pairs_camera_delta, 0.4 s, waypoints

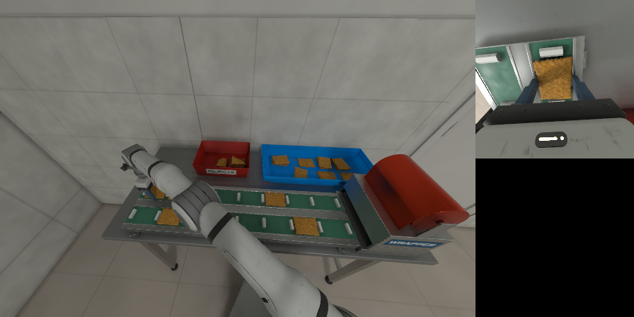R -386 150 752, 1 73 69, 8 -68 72, 69. Base. Head 29 44. Camera 686, 0 -72 -69

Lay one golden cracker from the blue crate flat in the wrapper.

position x=+0 y=+0 z=+0 grip=+13 | base forward=+1 left=+0 turn_left=+0.0
